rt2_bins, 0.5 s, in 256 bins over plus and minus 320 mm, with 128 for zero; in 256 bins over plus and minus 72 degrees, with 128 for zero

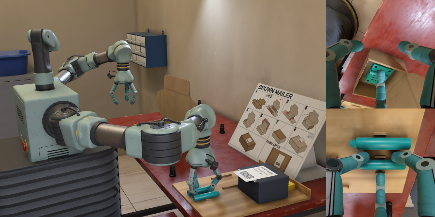R 409 -385 26, 0 0 -100, -81 59 0, 43, tips 0 -30 146, 25 15 147, -25 15 146. L 439 310 171, 0 0 -100, 55 83 0, 67, tips 0 41 144, 36 -20 144, -36 -20 144. Base. Camera -209 -1326 604, 44 86 -26, 88 -47 -3

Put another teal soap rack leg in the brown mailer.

0 128 128 128 128 128 128 239 128 132 128 123 125 127 132 125 127 128 128 128 128 128 128 136 128 128 128 128 128 128 128 128 128 128 128 128
